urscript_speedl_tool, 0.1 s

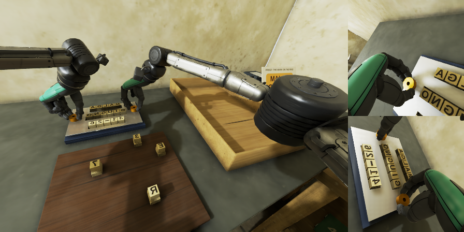R -131 283 444, -1 100 1, -94 -1 35, 21, tips 16 28 124, 23 64 125, 6 65 125, -11 43 56, -22 41 51. L -309 282 364, -1 100 -1, 98 1 -18, 21, tips 15 -28 124, 24 -64 125, 6 -64 125, -10 -43 56, -22 -42 51. Base. Head -13 14. Camera 329, 5 58 82, 100 -8 0

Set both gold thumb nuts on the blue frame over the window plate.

speedl(in_tool([0.000, 0.000, 0.000, 0.00, 0.00, 0.00]), a=5) # right
rq_move(237) # right
set_thumb([0.000, 0.000, 0.000]) # right
set_index([0.000, 0.000, 0.000]) # right
set_middle([0.000, 0.000, 0.000]) # right
set_ring([0.000, 0.000, 0.000]) # right
set_little([0.000, 0.000, 0.000]) # right
speedl(in_tool([0.002, -0.004, 0.005, 0.02, 0.01, 2.09]), a=5) # left
rq_move(238) # left
set_thumb([0.000, 0.000, 0.000]) # left
set_index([0.000, 0.000, 0.000]) # left
set_middle([0.000, 0.000, 0.000]) # left
set_ring([0.000, 0.000, 0.000]) # left
set_little([0.000, 0.000, 0.000]) # left
set_base([0.000, 0.000, 0.00])
set_head([0.00, 0.00])
